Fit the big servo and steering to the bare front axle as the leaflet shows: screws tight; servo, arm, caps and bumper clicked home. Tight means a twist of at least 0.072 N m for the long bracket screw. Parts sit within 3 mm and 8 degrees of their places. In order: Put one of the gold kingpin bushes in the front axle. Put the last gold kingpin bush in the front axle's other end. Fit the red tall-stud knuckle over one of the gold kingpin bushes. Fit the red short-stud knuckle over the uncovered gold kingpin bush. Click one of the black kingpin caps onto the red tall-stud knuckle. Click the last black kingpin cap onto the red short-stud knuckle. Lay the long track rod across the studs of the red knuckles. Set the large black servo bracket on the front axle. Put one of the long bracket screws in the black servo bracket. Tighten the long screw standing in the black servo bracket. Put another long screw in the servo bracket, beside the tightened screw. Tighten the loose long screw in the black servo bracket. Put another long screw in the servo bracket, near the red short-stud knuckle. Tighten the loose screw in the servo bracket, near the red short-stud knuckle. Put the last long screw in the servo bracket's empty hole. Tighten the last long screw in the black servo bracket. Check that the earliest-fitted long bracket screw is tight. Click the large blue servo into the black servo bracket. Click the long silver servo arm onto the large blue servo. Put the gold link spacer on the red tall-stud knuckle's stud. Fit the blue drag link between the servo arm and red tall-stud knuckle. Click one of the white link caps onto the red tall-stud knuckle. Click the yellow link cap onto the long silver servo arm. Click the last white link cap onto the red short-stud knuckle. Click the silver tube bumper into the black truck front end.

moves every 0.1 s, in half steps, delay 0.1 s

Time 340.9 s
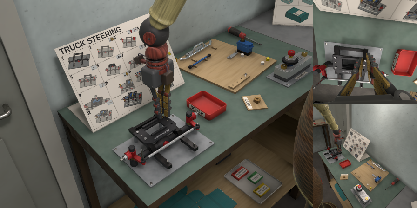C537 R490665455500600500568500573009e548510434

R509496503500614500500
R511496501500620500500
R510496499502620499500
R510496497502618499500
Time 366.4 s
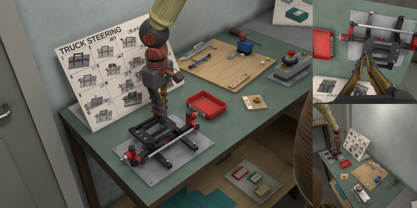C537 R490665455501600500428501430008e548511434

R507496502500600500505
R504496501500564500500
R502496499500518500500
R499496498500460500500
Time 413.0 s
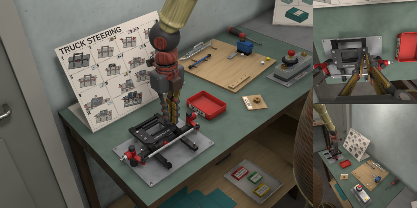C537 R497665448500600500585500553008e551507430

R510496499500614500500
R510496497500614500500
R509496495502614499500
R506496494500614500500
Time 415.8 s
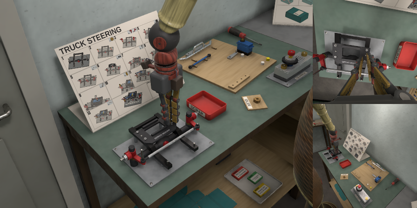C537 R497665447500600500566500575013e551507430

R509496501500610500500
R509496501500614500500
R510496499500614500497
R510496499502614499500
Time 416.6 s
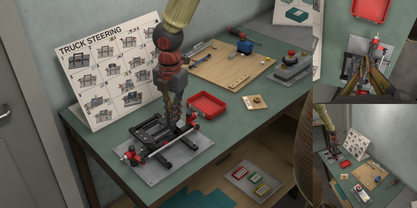C537 R499665448500600501577501436007e552506430

R505496494500568500500
R501496497498520501500
R501496502498458501500
R499496504498410501500
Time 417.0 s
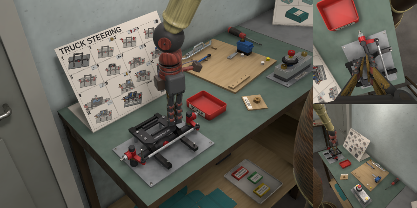C537 R499665447500600500537500407008e552506429

R499496504500390500500
R497496503500386500500
R497496503500384500500
R496496501500386500500
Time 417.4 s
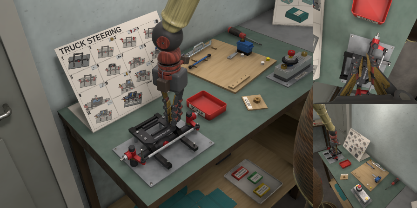C537 R498665448500600500589500454013e551506430

R497496499500386500500
R497498497500386500500
R497496497498386501500
R497496497498394501495
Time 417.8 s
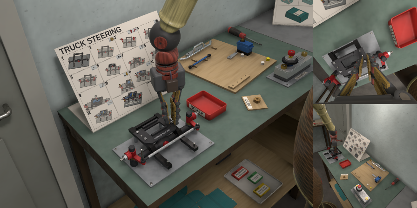C537 R497665448500600500593499535013e551507430

R499496498501432502500
R504498499501482502500
R506496500500542500500
R508496504500588500500
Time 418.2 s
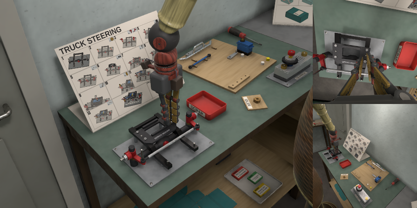C537 R496665447500600500566500575013e551507430

R508496504500610500500
R509496501500614500500
R508496500502614499500
R510496499502614499500
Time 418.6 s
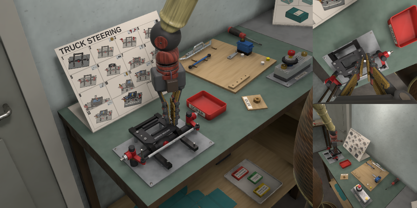C537 R498665448500600500600500503008e551507430

R510496497500614500500
R507496496500614500500
R506496494500614500500
R506496494500606500505
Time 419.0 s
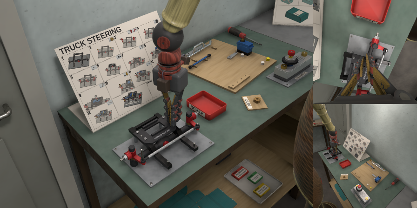C537 R499665447500600500577500436008e552506430

R505496496500568500500
R504496499500520500500
R501496502500460500500
R501496504500412500500
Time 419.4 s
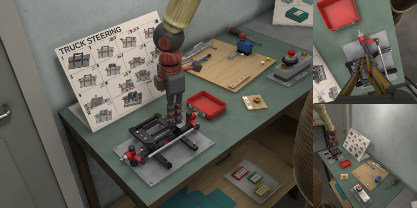C537 R499665447500600501537501407012e552506429

R499496504498388501500
R499496503498384501500
R497496503500386500500
R496496501500386500500
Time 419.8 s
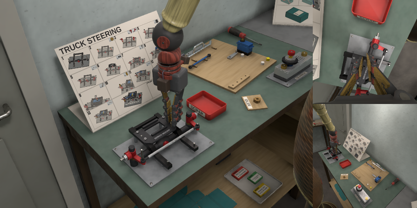C537 R499665448500600500589500455013e552506430

R496496499500386500500
R495496497500386500500
R497496497501386502500
R499496496501392502495
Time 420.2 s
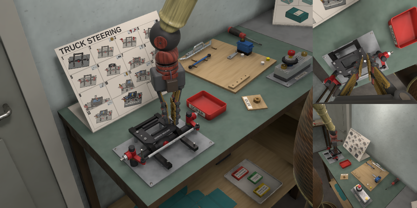C537 R497665448500600500594500535013e551507430

R501498497500432500500
R502498499500482500500
R504496501500542500500
R507496502500588500500
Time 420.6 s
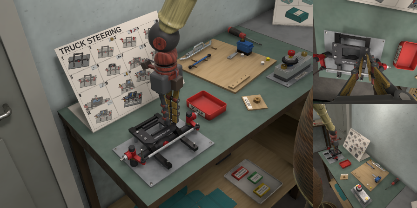C537 R496665447500600500565500576011e550507430

R509496501500610500500
R511496501500614500500
R510494499500614500497
R510494497500614500500
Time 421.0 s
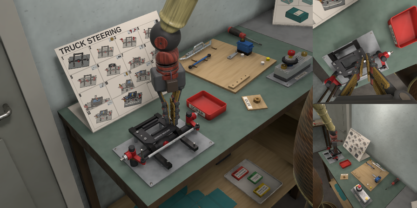C537 R498665448500600500600500504008e551507430

R509494495500614500500
R506494494500614500500
R506494494500614500500
R504494492500608500505
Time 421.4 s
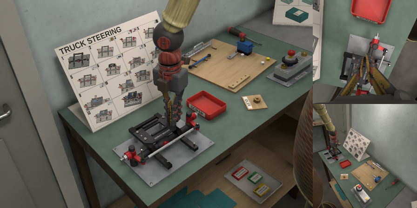C537 R499665448500600500577500436007e552506430

R503494495500570500500
hold
R501494497498504501500
hold
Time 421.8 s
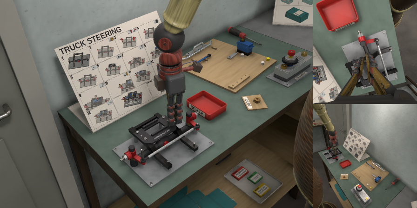C537 R499665447500600501535501406010e552506429

hold
hold
hold
hold
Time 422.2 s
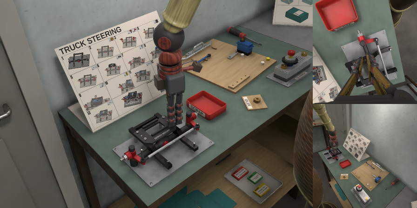C537 R499665447500600500535500406013e552506429

R501496504500452500500
R500496506500406500500
R500496506500386500500
R497498503500386500500
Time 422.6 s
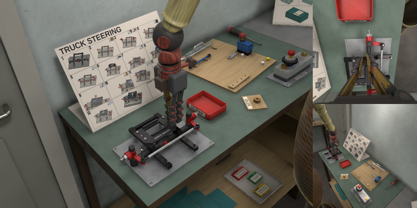C537 R499665448500600500578500437013e552506430

R496498501500386500500
R496496499500386500500
R497496499501386502500
R497496499499386503500
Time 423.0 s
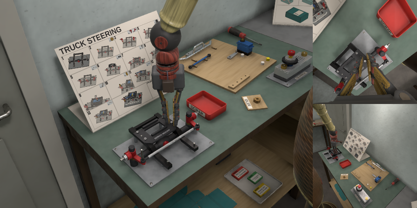C537 R497665448500600500599500515013e551507430

R497496499500386500500
R497496497500394500495
R499496496500432500500
R502496499500482500500
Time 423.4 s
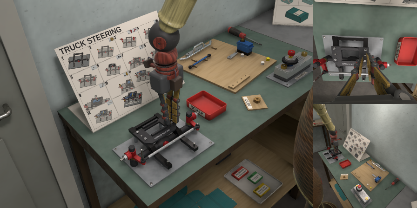C537 R497665447500600500568500574013e551507430

R504496501500542500500
R509498501500588500500
R509496503501610502500
R509496501501614502500
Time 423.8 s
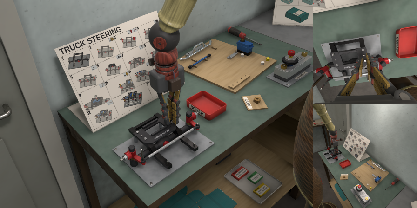C537 R497665448500600500594500534008e551507430

R509496501500614500500
R510496499500614500500
R510496497502614499500
R507496496502614499500
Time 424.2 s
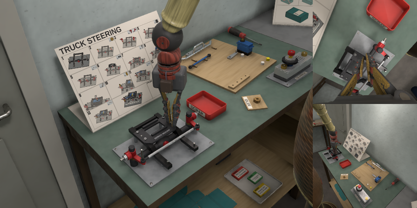C537 R498665448499600500593501462008e551506430

R506496494499614498500
R506496494498606501505
R505494496500568500500
R502494499500520500500
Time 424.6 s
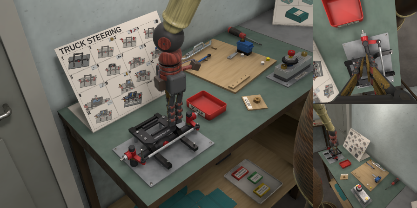C537 R499665447500600500540500408008e552506430

R501494502500458500500
R499494504498410501500
R499496504498390501500
R499498504500386500500
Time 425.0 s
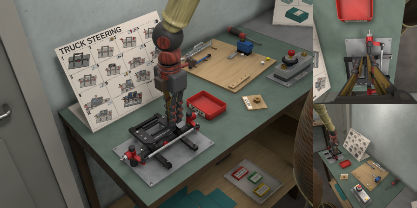C537 R499665447500600500571500430013e552506430

R496498501500386500500
R496496499500386500500
R497496499500386500500
R497496499499384503500
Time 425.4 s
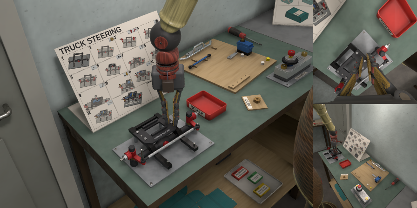C537 R498665448501600500600499505013e551507430

R497496497498386501500
R497496497500394500495
R499496498500432500500
R502496499501482502500
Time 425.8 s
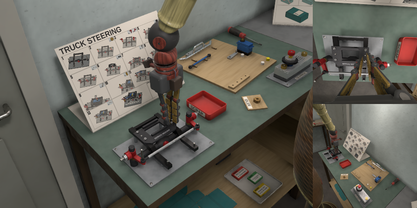C537 R496665447500600500568500574013e550507430

R506496500501542502500
R509496501500588500500
R509496501500610500500
R509496501500614500500
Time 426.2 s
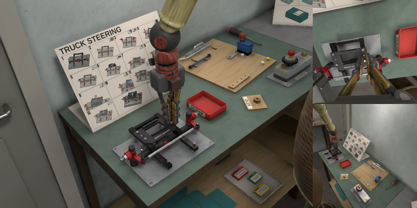C537 R497665448500600500590500544008e551507430

R508496500500614500497
R510496499500614500500
R510496497500614500500
R507496496500614500500
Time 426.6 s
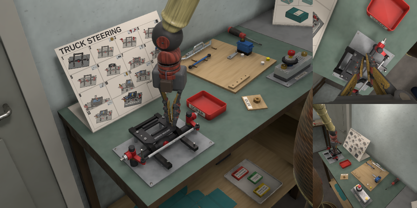C537 R498665448499600500593501463008e551506430

R506496494499614498500
R505496494499608498505
R503496495500570500500
hold
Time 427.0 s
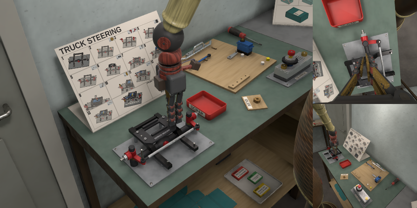C537 R499665447500600500540500408007e552506430

R502488499
R502480499500506500500
R503482497500544500500
R505492494500584500500
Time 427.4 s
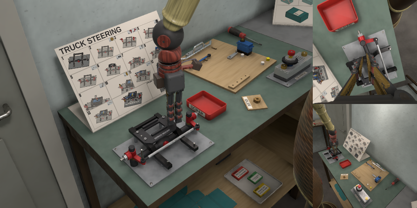C537 R499662447500600500523500403013e553504429

R504498492500604500500
R502498493500606500500
R500496494500608500500
R500496494500602500500
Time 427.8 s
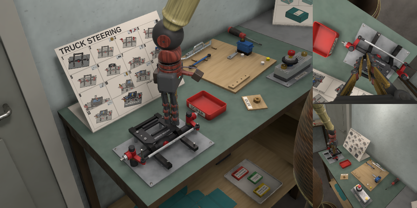C537 R499663445500600500458500409013e553504428

R501496496500564500500
R501496497500524500500
hold
hold
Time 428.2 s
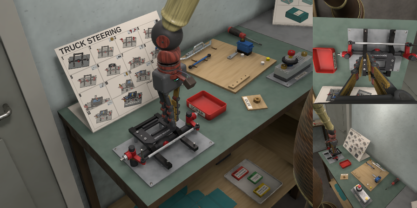C537 R499663445500600500426500432013e552504428

R504500499
R504502499
R504506499
R502508499501500502500
R503506501
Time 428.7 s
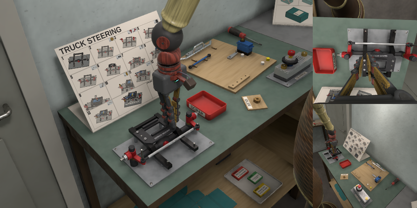C537 R499664445500600500427500432013e552505428

R503502501500492500500
R505500503500456500500
R507498502500422500495
R507496502500440500500
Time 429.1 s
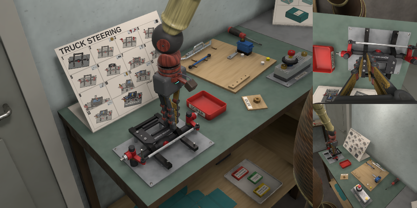C537 R499665445500600500436500423013e551506429

R504496501500476500500
hold
R502496499500508500500
R501496496500544500500
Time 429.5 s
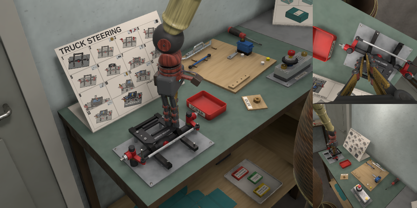C537 R499665446500600500459500409008e551506429

R498496494501582502500
R496496495501602502500
R496496495500602500505
R497496497500566500500
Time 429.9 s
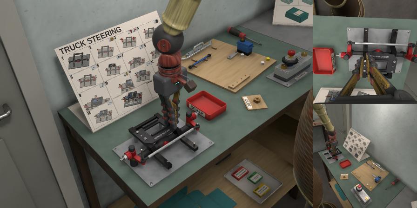C537 R499665445500600500415500447008e551507428

R499496498501518502500
R504496501499460503500
R509496501498416501500
R509496503500396500500
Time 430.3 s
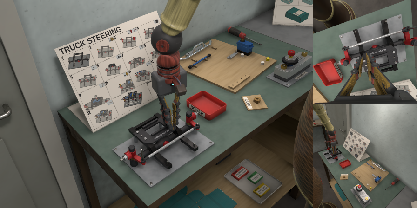C537 R498665445500600500411500454013e551506428

R508496504500400500495
R505498503500436500500
hold
hold
